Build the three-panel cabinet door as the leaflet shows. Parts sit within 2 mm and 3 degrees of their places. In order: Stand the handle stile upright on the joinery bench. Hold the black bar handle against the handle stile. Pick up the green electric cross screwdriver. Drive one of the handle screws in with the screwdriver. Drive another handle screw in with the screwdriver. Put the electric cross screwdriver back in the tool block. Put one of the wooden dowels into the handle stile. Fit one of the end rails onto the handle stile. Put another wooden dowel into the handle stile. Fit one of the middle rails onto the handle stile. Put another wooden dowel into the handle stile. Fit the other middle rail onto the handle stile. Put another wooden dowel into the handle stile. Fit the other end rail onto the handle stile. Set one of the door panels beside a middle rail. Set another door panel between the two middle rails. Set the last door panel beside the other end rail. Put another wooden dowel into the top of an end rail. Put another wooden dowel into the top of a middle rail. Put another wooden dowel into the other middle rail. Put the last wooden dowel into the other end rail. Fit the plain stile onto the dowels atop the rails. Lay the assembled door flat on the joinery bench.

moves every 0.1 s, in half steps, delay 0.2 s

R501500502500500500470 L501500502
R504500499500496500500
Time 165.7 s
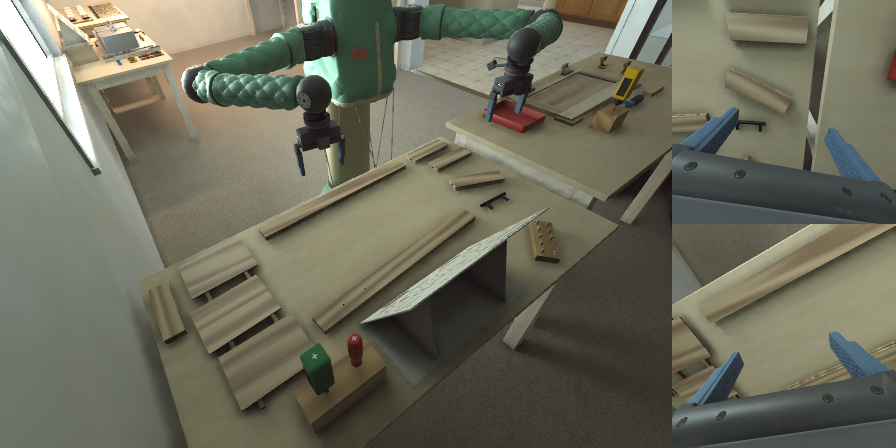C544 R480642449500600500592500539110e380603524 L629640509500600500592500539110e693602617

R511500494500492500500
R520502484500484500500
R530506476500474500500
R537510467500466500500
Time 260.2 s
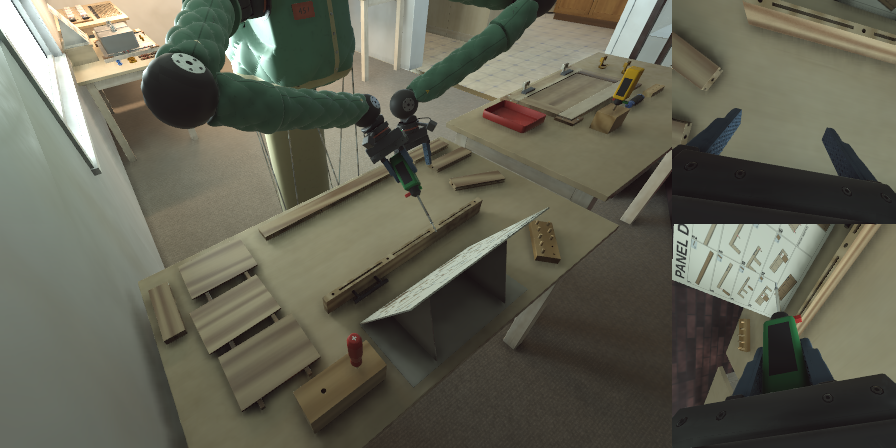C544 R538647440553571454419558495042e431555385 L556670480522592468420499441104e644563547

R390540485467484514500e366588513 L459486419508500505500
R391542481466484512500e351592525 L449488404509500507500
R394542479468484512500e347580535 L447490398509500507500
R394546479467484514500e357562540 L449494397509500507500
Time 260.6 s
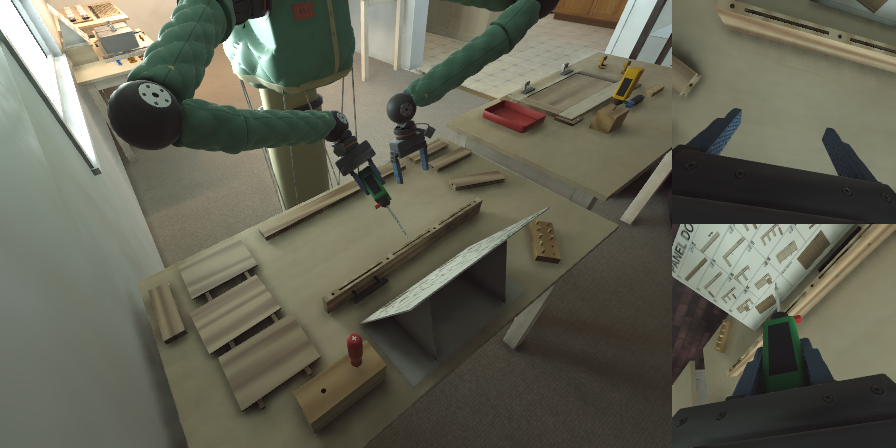C544 R516655437553564445416546473042e411565386 L550667467520594473420500441104e640562536

R396544479467486514500e364550546 L449496395509500507500
R402546478467486514500e374542551 L452500398509500507500
R402552477468486516500e384528549 L451502397508500505500
R402556472468486516500e397518551 L451504397508500505500
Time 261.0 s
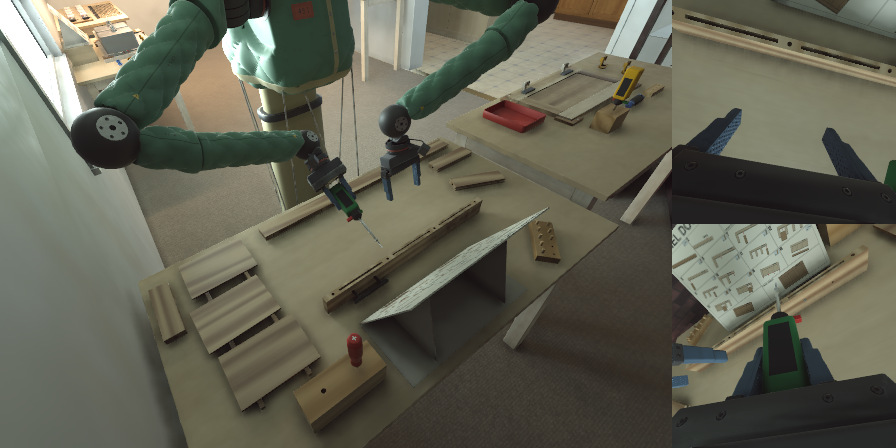C544 R495664432554556437416529454042e382579393 L540666445515597480420500440104e630561518

R408558470469488516500e413514547 L449508397507500508500
R420562468473490514500e425516545 L451510397507498508500
R440560469481494511500e452514531 L452514400509498507500
R461556470488496507500 L452518400509500507500
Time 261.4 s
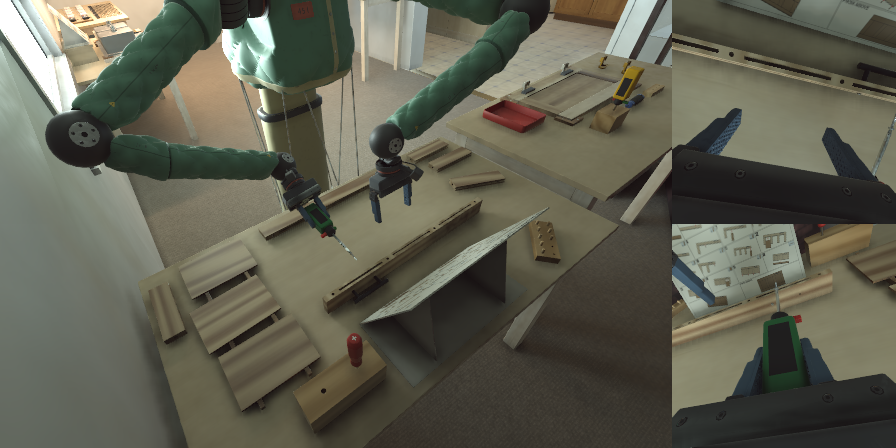C544 R476676425554547430419508442042e359584404 L529667423510598486420500440104e618562501

R484550474 L452520398507500508500
R499534481 L453526402507500506500
R505520490 L454530404507500506500
L456532410507500506500
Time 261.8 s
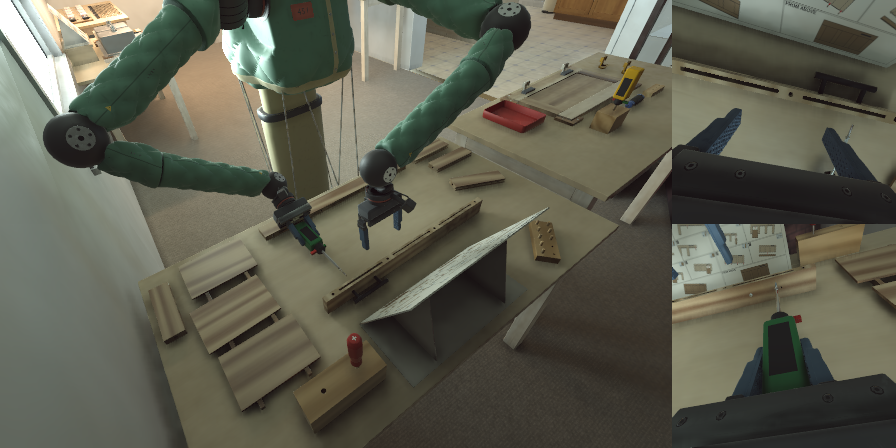C544 R469687419554544428420500440042e353586408 L519671402505600493420500440104e603568488

L459534417507500506500e405540450
R501498504 L470530436506500504500
L481520460
L494512483501500502500
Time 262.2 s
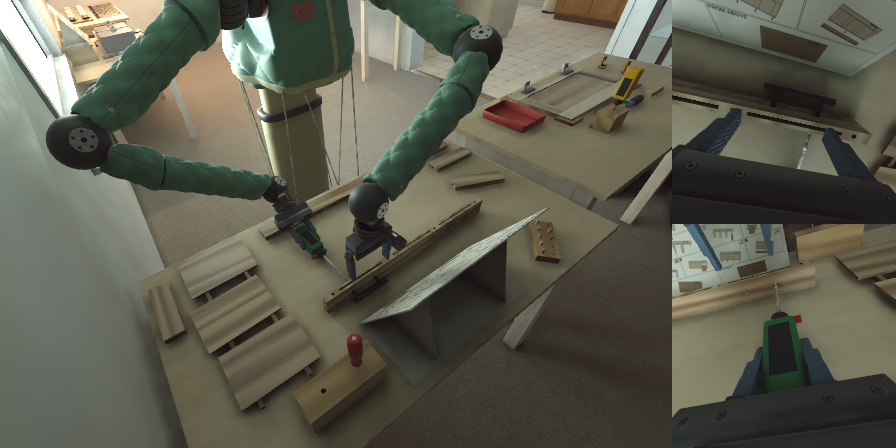C544 R469689418554544428420500440042e354587408 L510678383501600499420500440104e584577477

L499504496
hold
hold
hold
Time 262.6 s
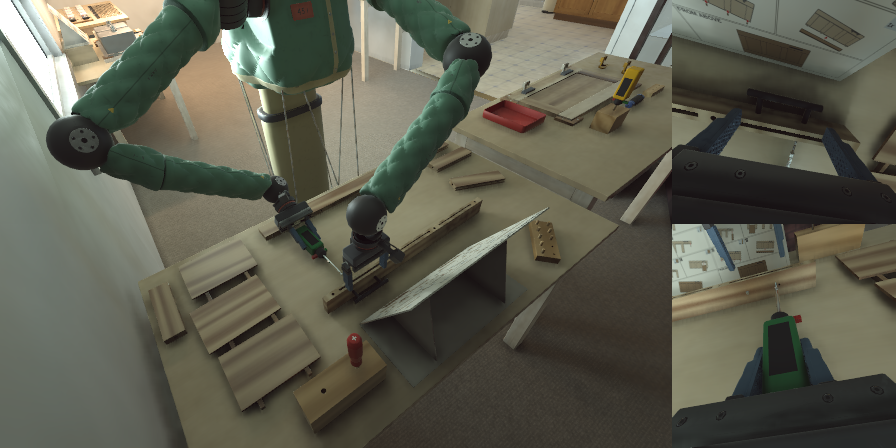C544 R469689418554544428420500440042e355587408 L508680379499600501420500440104e578580474

hold
R503500503 L501500504
R504500505 L502498506
R504500505
L501500504
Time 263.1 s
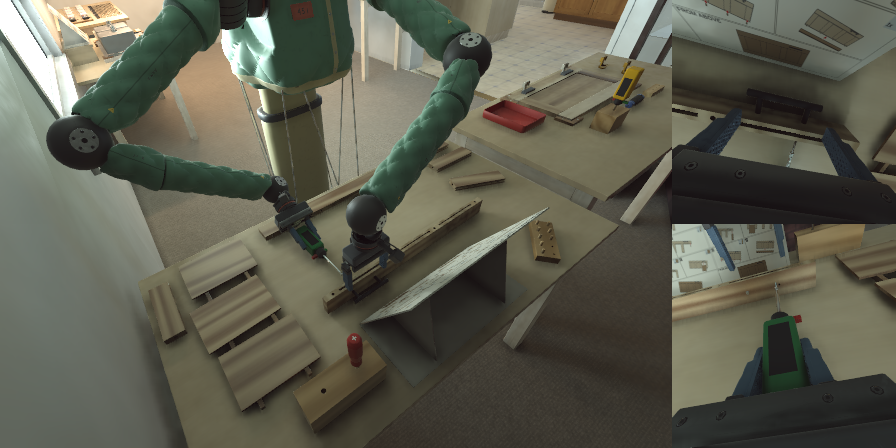C544 R470689418554544429420501440042e355587408 L508680379500600500420500440104e578580474

hold
hold
L501504502
L501510502
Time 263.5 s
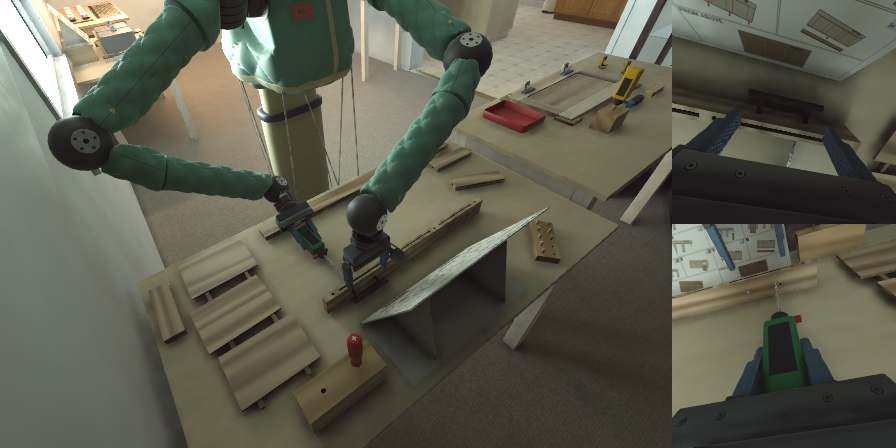C544 R470689418554544429420501440042e355588408 L509680379500600500420500440104e578580475

L499518503
L500526504
L500534504
L501538504499502498500
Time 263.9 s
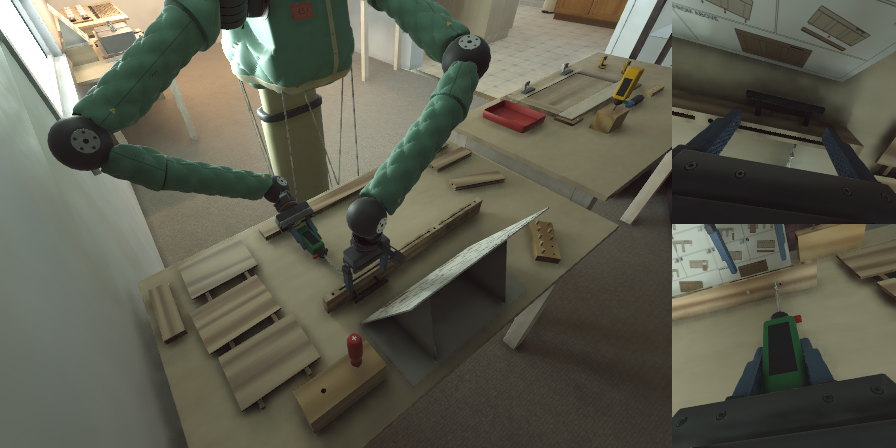C544 R470689418554544429420501440042e355588408 L508682379500600500420500440104e577581475

L499536503
L499530503e482516496
L501522502e486510497
L499514503
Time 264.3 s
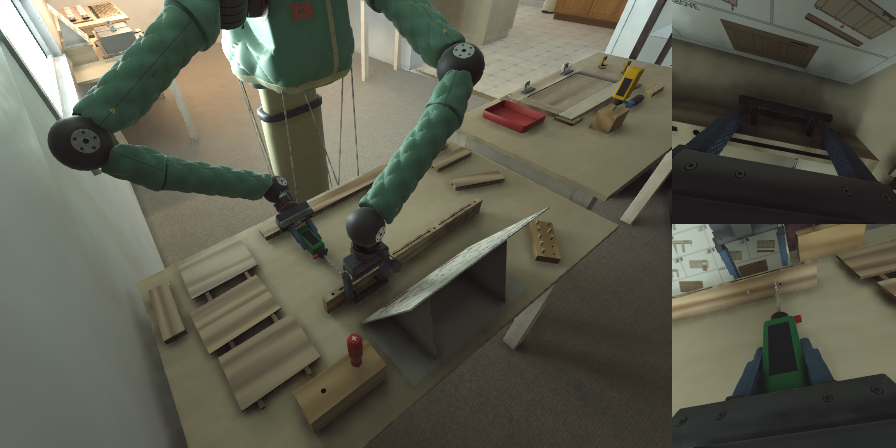C544 R470689418554544429420501440042e355588408 L508690379500600500420501440104e575586475

L499506503
hold
hold
hold
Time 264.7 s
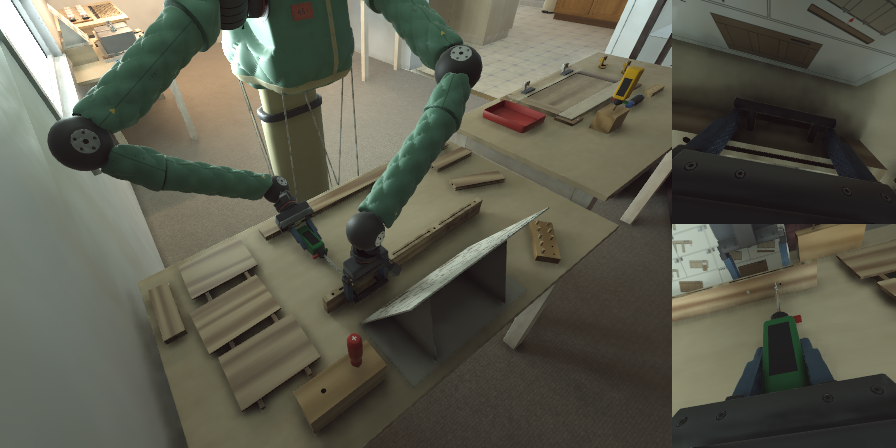C544 R470689418554544429420501440042e355588408 L508692379500600500420501440104e573587474

L501500504500500500460
L501500504500500500460
L501500502498500501460
L499500503498500501460
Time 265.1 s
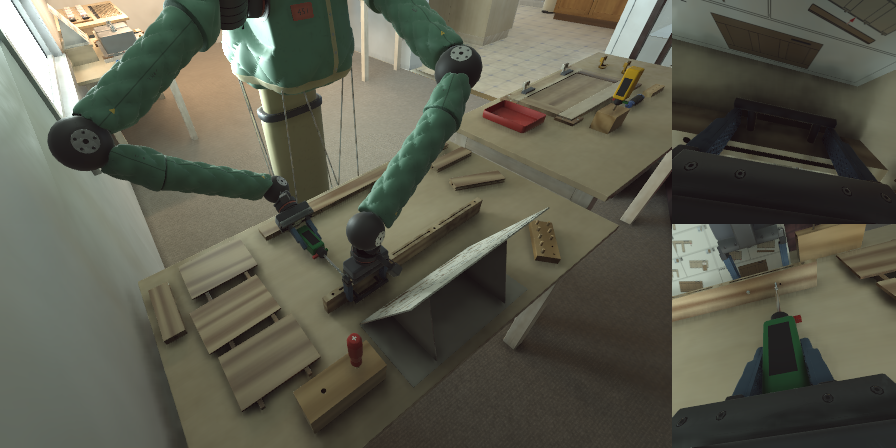C544 R470689418554544429420501440042e355588408 L508692379500600500420501440103e573587475

L499500503500500500490
L499500503501500502490
L499500503499500503490
L501500502498500501500
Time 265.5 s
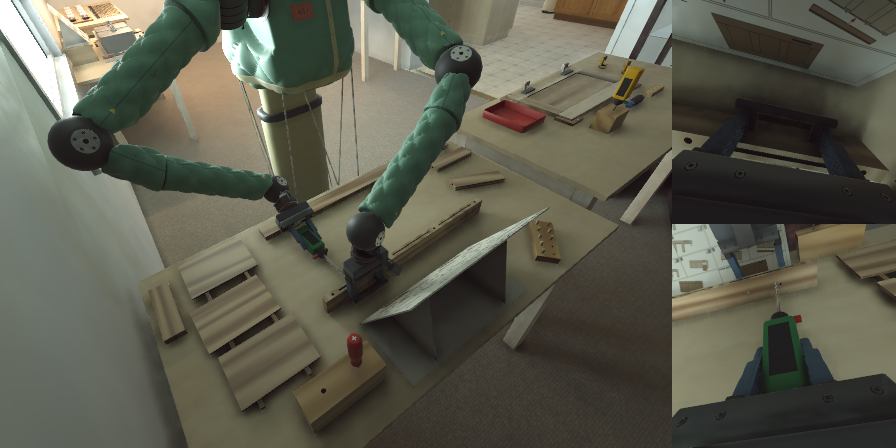C544 R470689418554544429420501440042e355588408 L508692379501600501420501440086e573587475

hold
hold
R498502501
R497504499
R497506497498502501500
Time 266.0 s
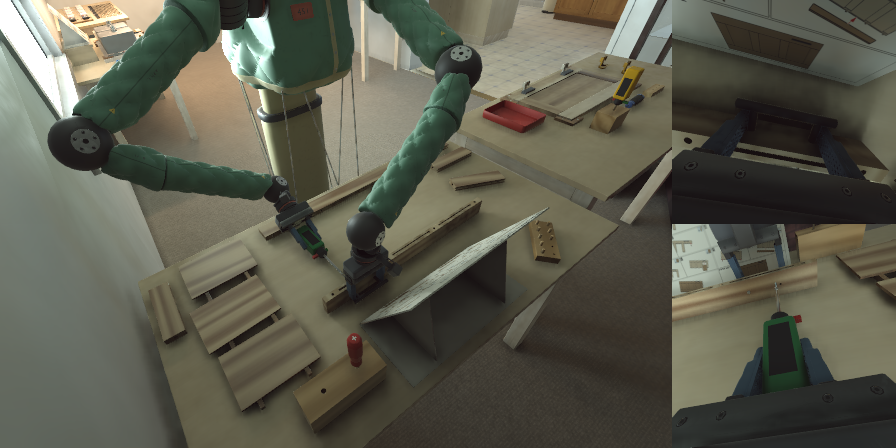C544 R470689418554544428420501440042e355588408 L508692379500600500420500440086e573587475

R496506495
R496506495
R496504495500500500500
R500502496
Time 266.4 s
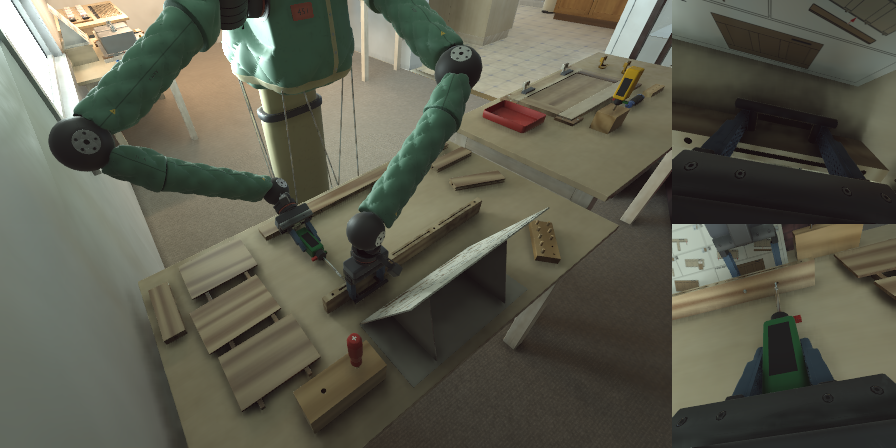C544 R469690417553544428420500440042e355588408 L508692379500600500420501440086e573587475

R503500497
R506500498
R504500499
R505500496
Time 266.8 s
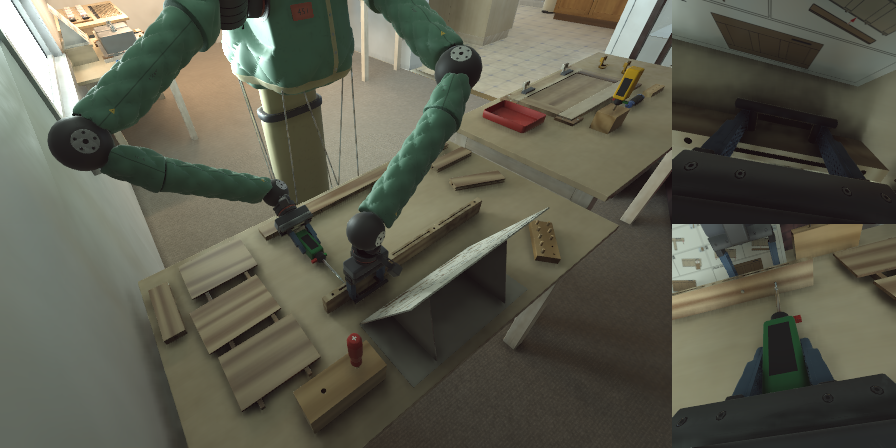C544 R469691415553544428420500440042e355588408 L508692379500600500420500440086e573587475

R505498496
R505498496
hold
hold
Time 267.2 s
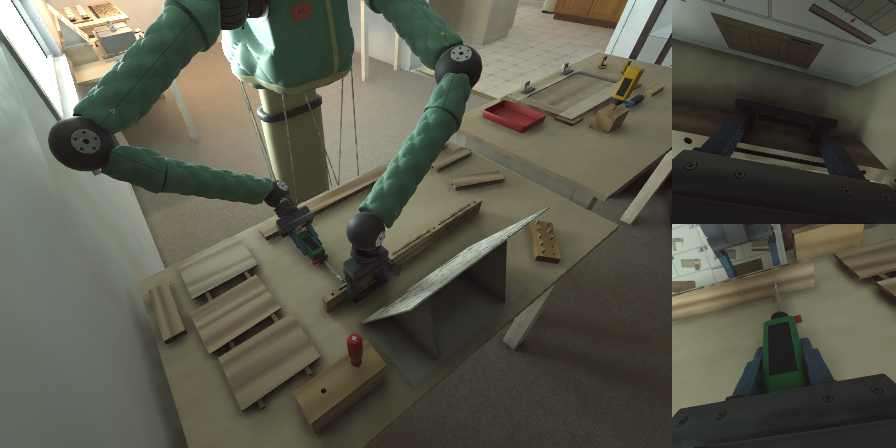C544 R470691414553544428420500440042e355588408 L508692379500600500420501440086e573587475

hold
R502500499
R505500496
R510500492e512498493
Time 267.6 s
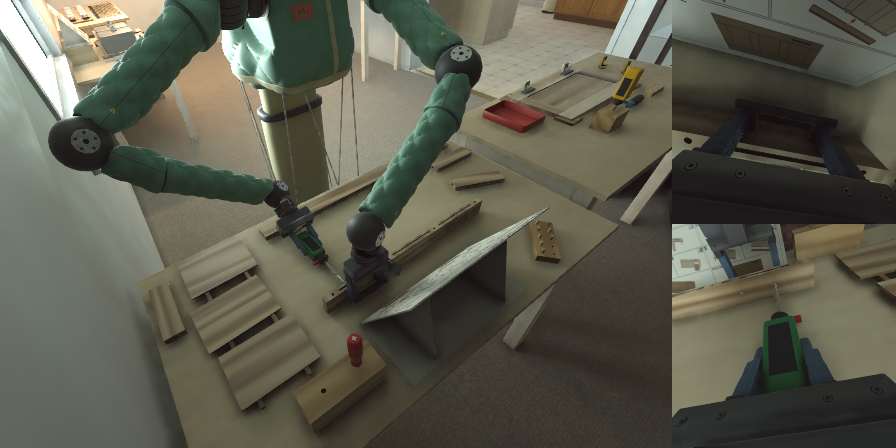C544 R470691414553544428420500440042e355588408 L508692379500600500420500440086e573587475

R512502491e514498493
R512500491e512498493
R509500490
R507500491
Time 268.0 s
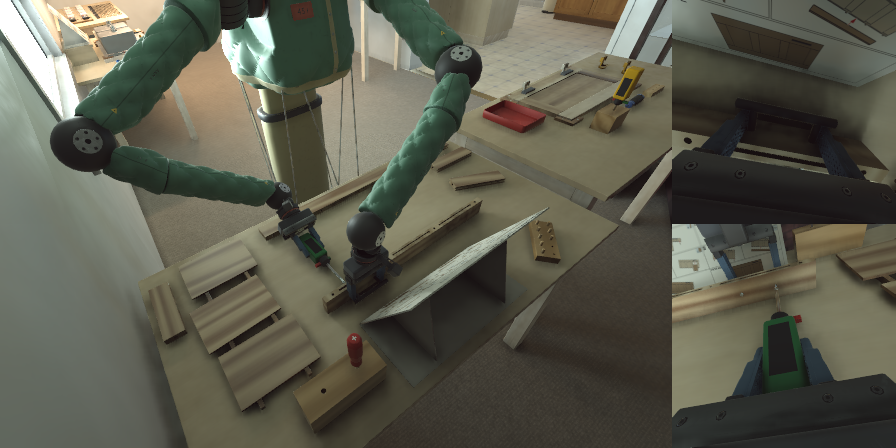C544 R472692412553544428420500440042e357588407 L508692379500600500420500440086e573587475

R508500493
R508498493
R509498490
R509498490
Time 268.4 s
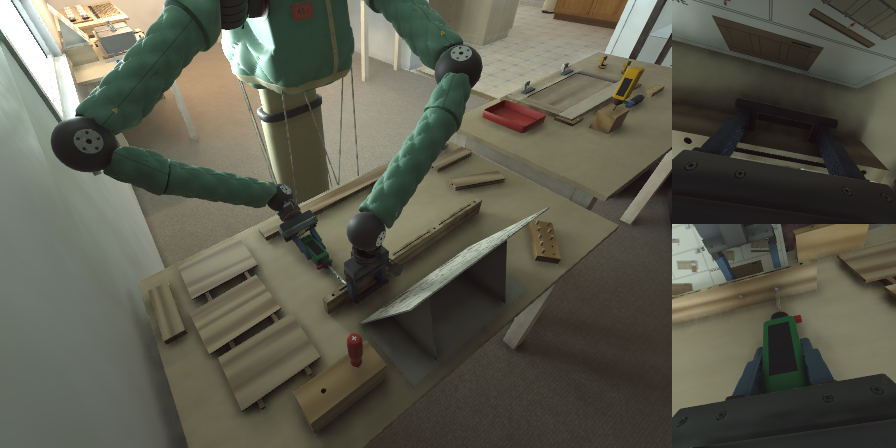C544 R473692410553544428420500440042e358588406 L509692379501600500420500440086e573587475

hold
hold
R508500493
hold
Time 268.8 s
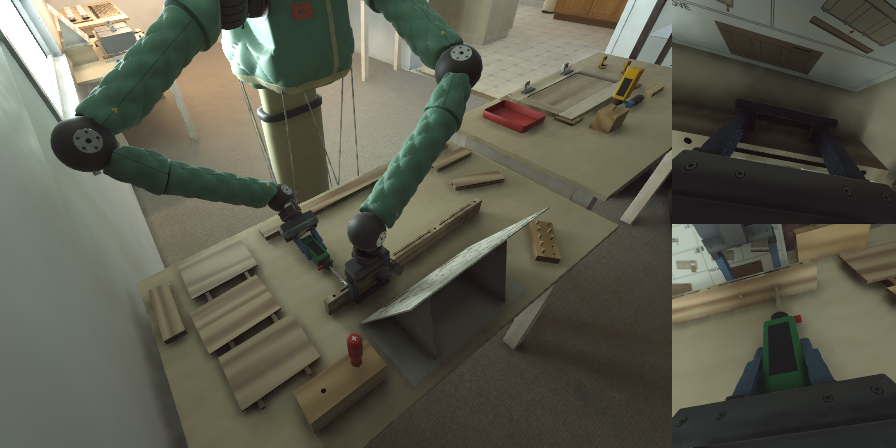C544 R474692410554545428420500440042e358587406 L509692378501600499420500439086e573587475

hold
hold
hold
hold
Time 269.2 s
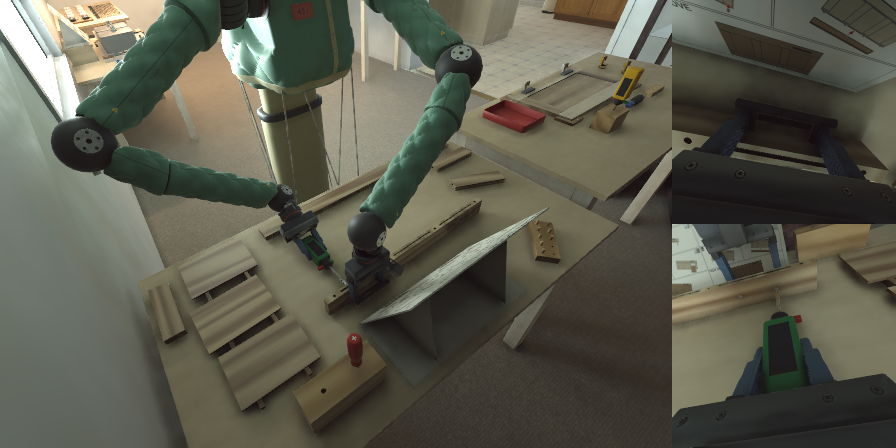C544 R474692409554544428420500440042e358588406 L509692378501600499421500439086e573587475

hold
hold
hold
R506498493
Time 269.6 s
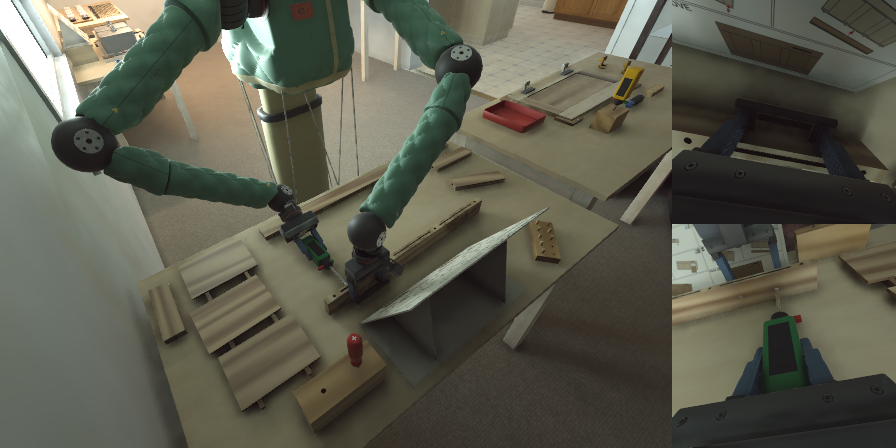C544 R474692409554544428420500440042e358588406 L509692378501600499421500439086e573587475

hold
hold
R506500493
hold
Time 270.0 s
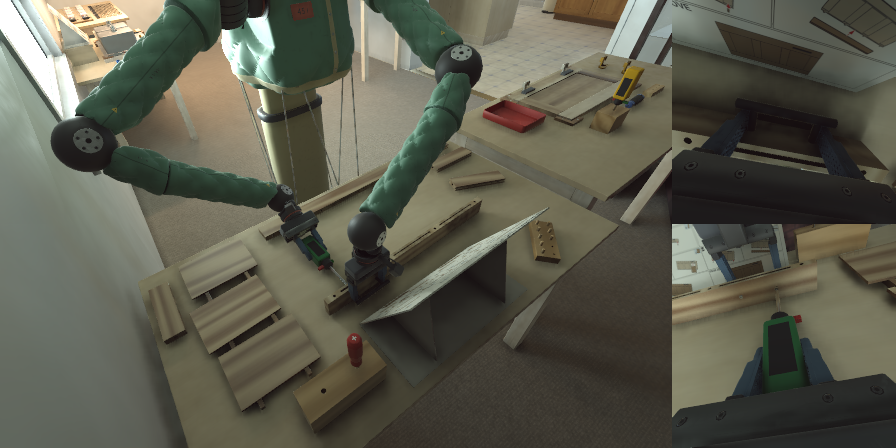C544 R474691409554545428420500440042e358587406 L509692378501600499421500439086e573587475

hold
hold
hold
hold
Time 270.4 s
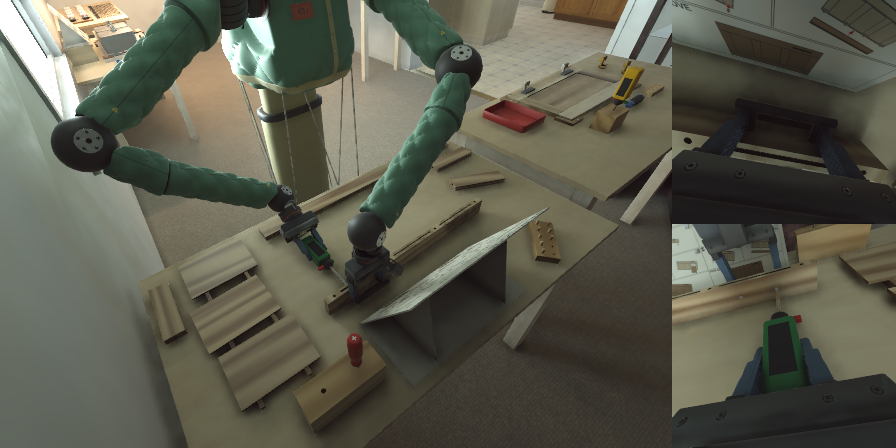C544 R474692409554544428420500440042e358587406 L509692378501600499421500439086e573587475

R506500493
hold
hold
hold
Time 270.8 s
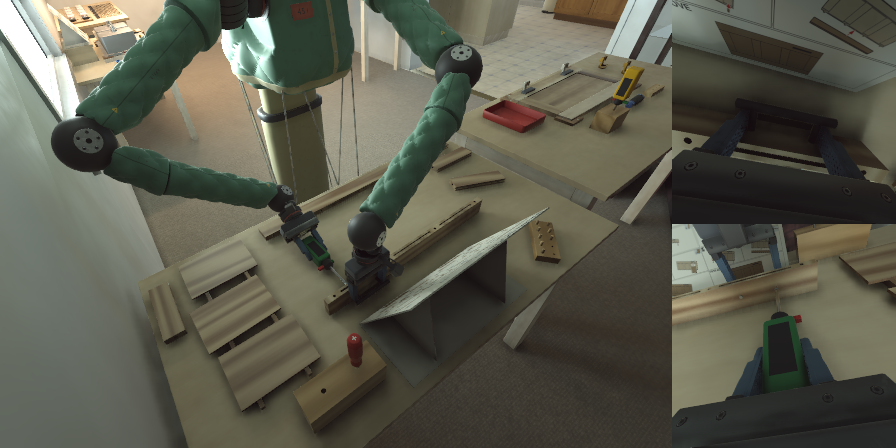C544 R474692409554544428420500440042e358588406 L509692378501600499421500439086e573587475

hold
R507500495
hold
hold
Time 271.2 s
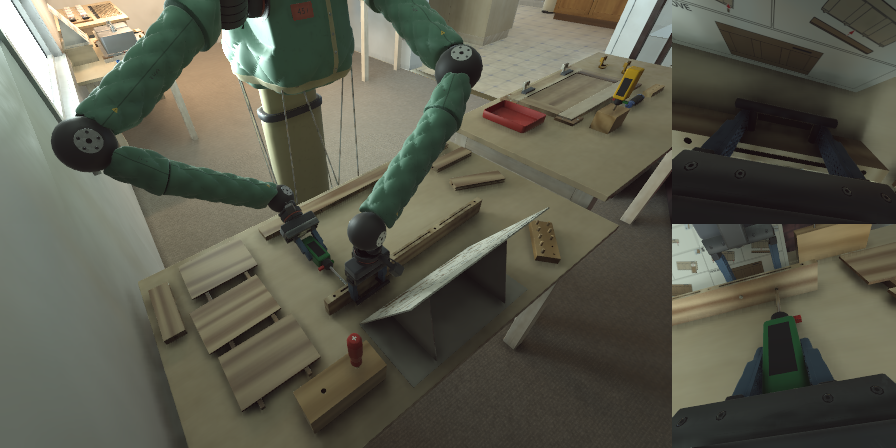C544 R474692409554544428420500440042e358588406 L509692378501600499421500439086e573587475

R506498493
hold
hold
hold
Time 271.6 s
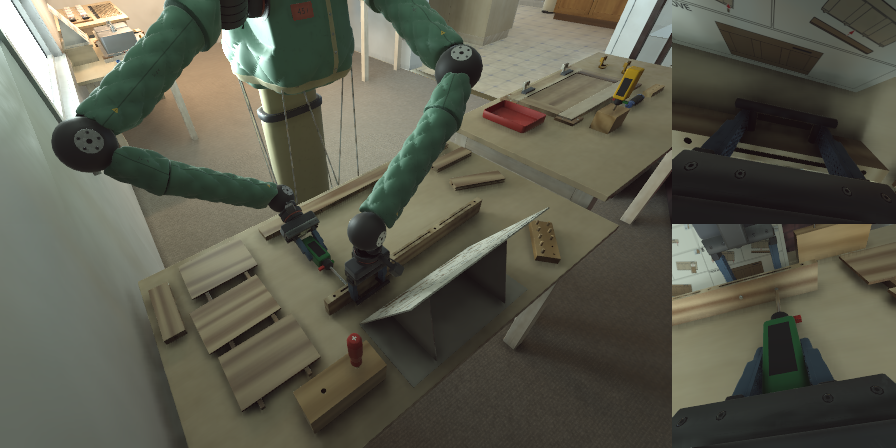C544 R475691409554544428420500440042e359588406 L509692378501600499421500439086e573587475

R507500495
hold
hold
R506500493
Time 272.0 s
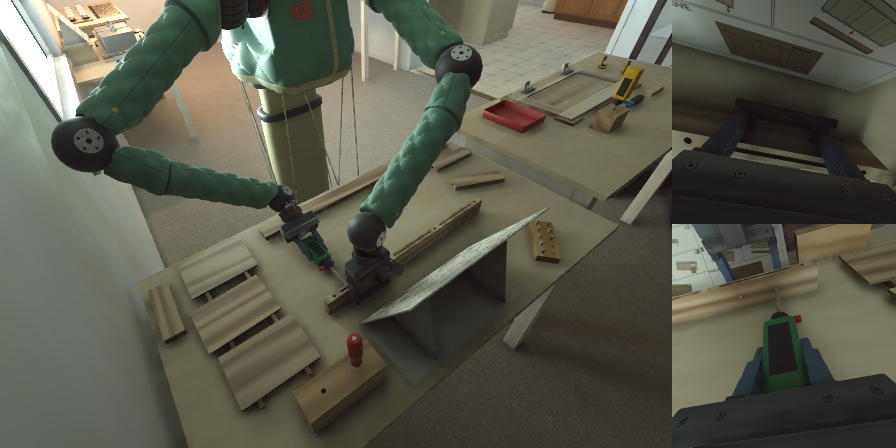C544 R475691409554544428420500440042e359588406 L509692378501600499421500439086e573587475

hold
hold
hold
hold
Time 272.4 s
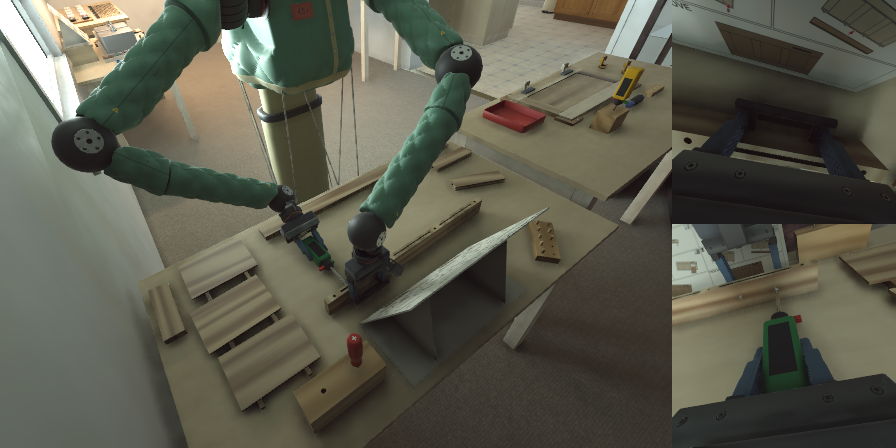C544 R475692409554544428420500440042e359588406 L509692378501600499421500439086e573587475

hold
hold
hold
hold
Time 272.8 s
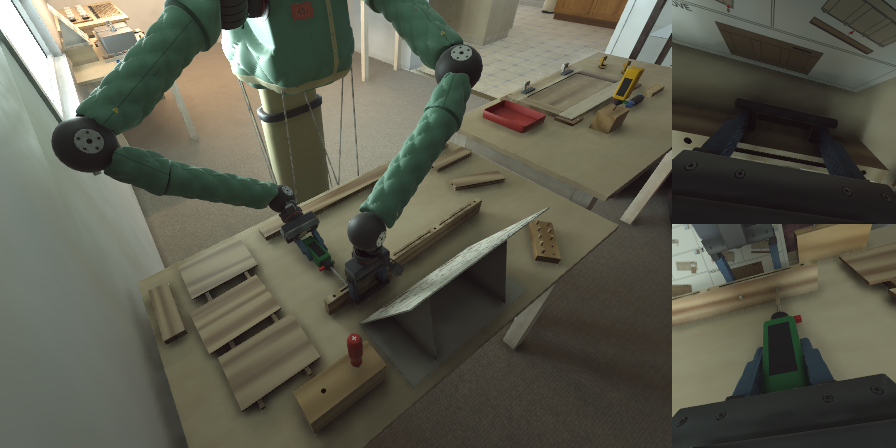C544 R475692409554544428420500440042e359588406 L509692378501600499421500439086e573587475

hold
hold
hold
hold
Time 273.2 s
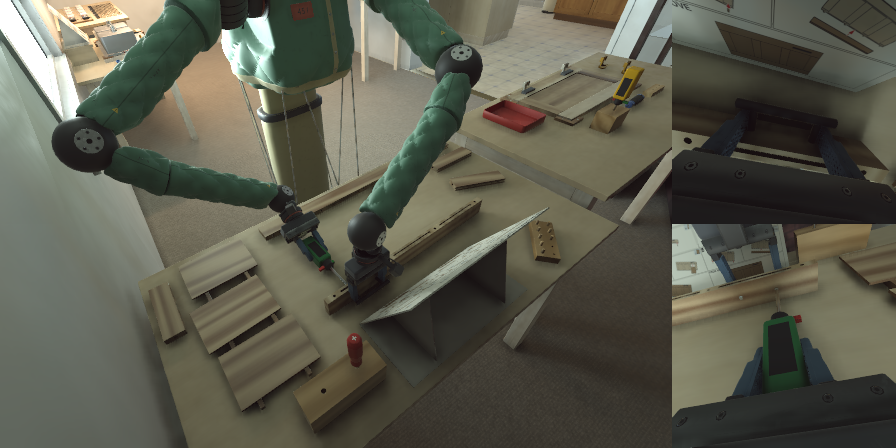C544 R475692409554544428420500440042e359588406 L509692378501600499420500439086e574587475

hold
R507500495
hold
hold
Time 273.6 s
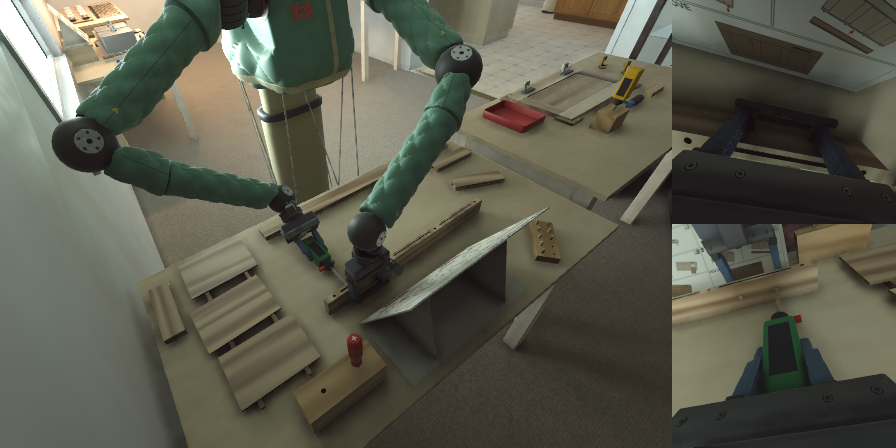C544 R475692408554544428420500440042e359588406 L509692378501600499420500439086e574587475

hold
hold
hold
hold
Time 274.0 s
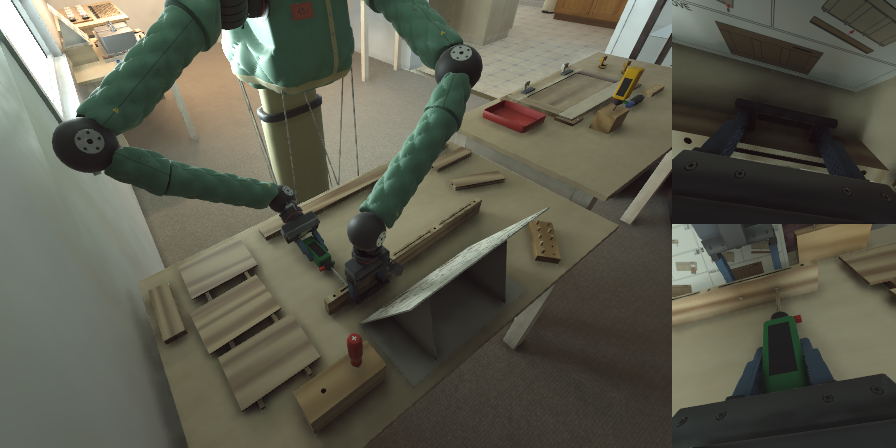C544 R475692408554544428420500440042e359588406 L509692378501600499420501439086e573587475

hold
R502498499
R500498504
R494498513
R489496521
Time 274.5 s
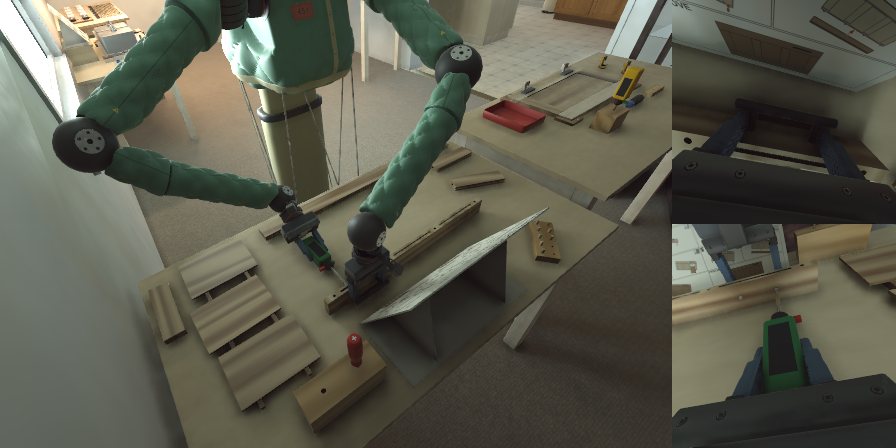C544 R475692409553544428420499440042e359588406 L509692378501600499420501439086e573587475

R483490528
R481484528
R483482523e488488502
R487484517
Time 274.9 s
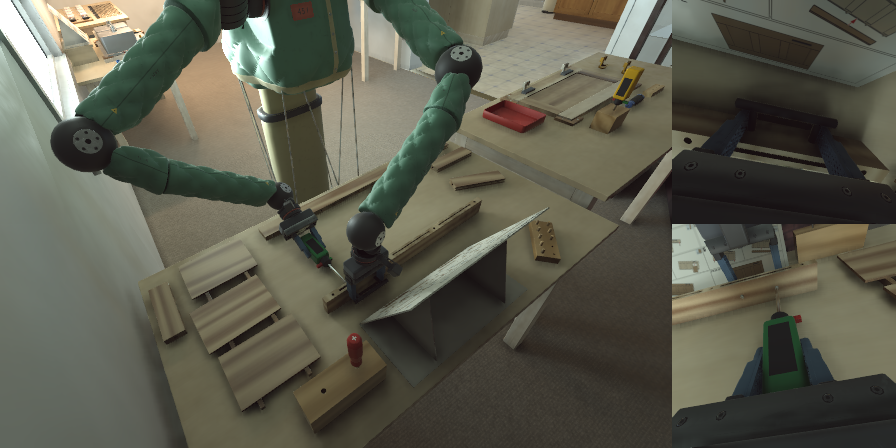C544 R473691412553544428420500440042e357588407 L509692379501600500420501440086e573587475

R495490510
hold
hold
hold
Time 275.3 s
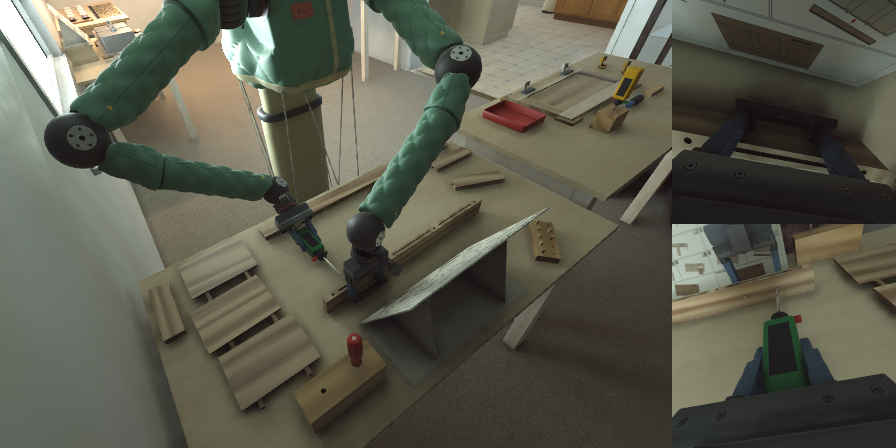C544 R470688415553544428420500440042e355586407 L508692379500600500420501440086e573587475

L499498503500500500518
hold
hold
hold
hold
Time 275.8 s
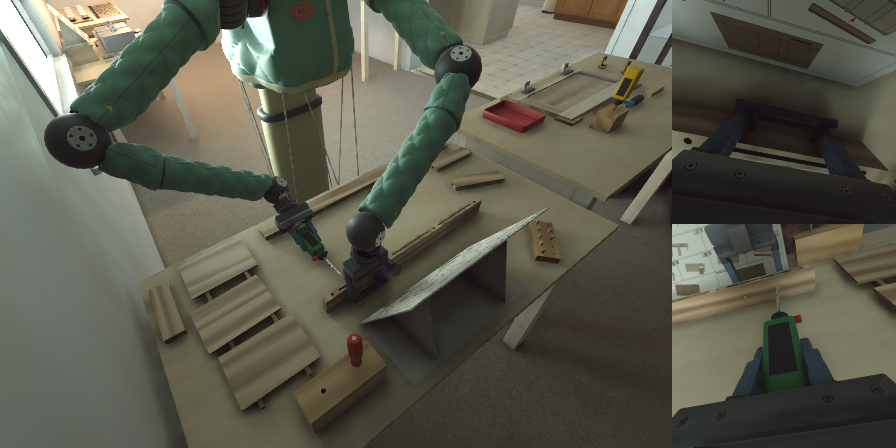C544 R470688415553544428420500440042e355586408 L508692379500600500420501440098e573587475

hold
L501496504
L501486504
L501470502
L501454502
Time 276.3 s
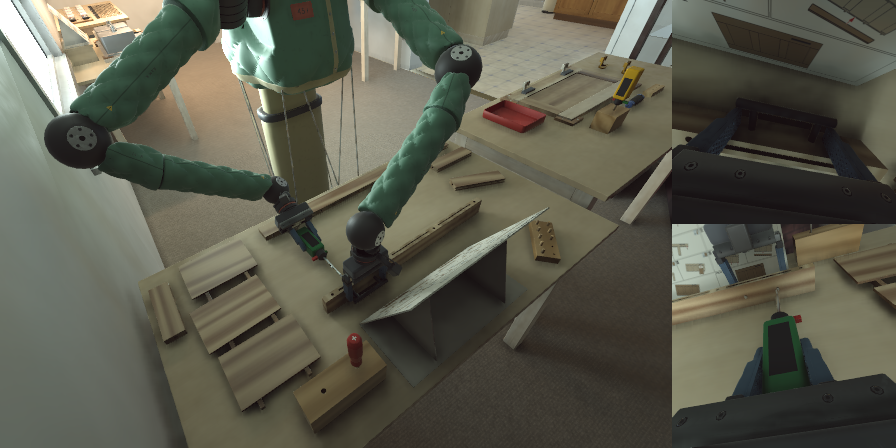C544 R470688415553544428420500440042e355586407 L508692379500600500420501440104e573587475

R502494499500502500500 L506442504
R502484493498506501500 L516434509500498500500e528460500
R503468480497514503500 L532430516500494500500e541454508
R505452468496520506500 L546424521500490500500e553454517
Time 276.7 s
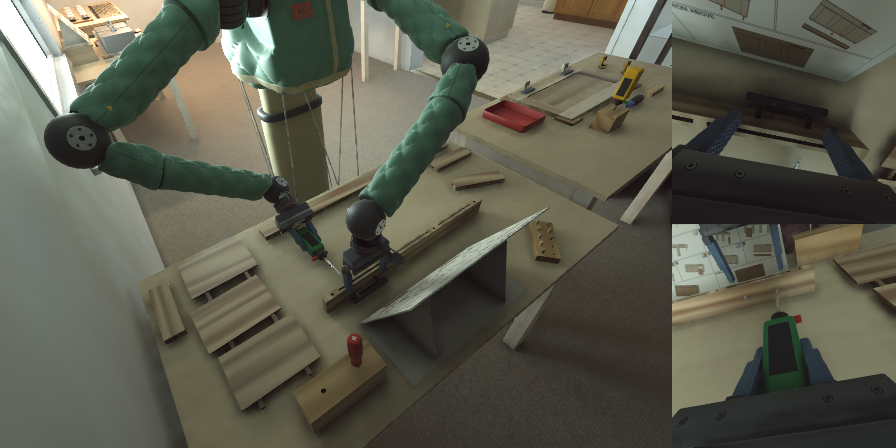C544 R470687415553544428419500441042e355586407 L509682379501600500420501440104e577582475

R510438458494524507500 L559420527500488500500e563454526
R511430453493528505500 L566416529501488502500e567452531
R509426450493528505500 L569418530501486502500e566450533
R509424450493526505500 L569420530500486500500
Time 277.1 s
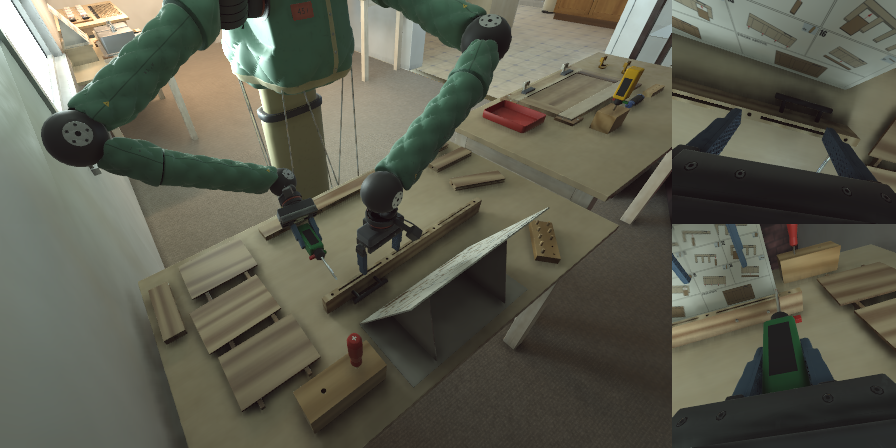C544 R471677407540544420412495454042e356584406 L519666384501600500424500435104e588572478

R508420448494528502500 L574418532500486500500
R510418447495528498500e513476484 L576422534502486499500
R512414446498526494500e513470484 L582430536502484499500
R513408442500526494500e510466486 L586434536500484500500
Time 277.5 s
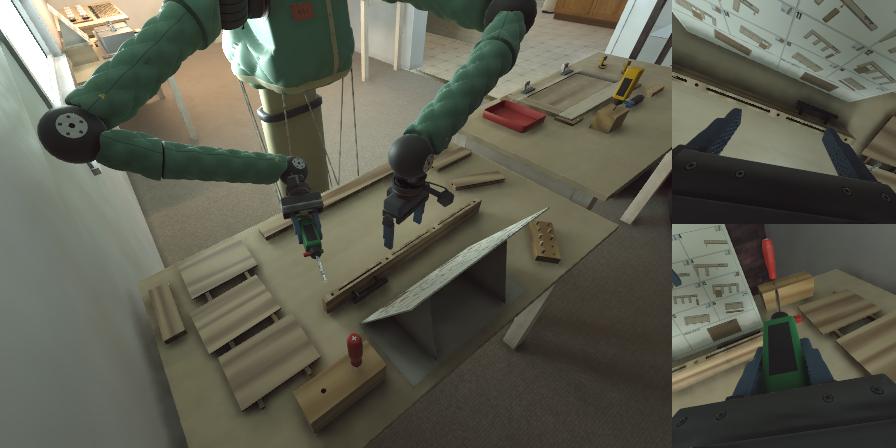C544 R473661396522542412404492472042e358580403 L534649389500600500431500428104e603561487

R512406440502524493500e508466488 L591444539500486500500
R512404440503524490500e504462488 L594452540500486500500
R511406438506522487500 L597468543501486502500
R512410440510522486500 L600482544500486500500e551490562
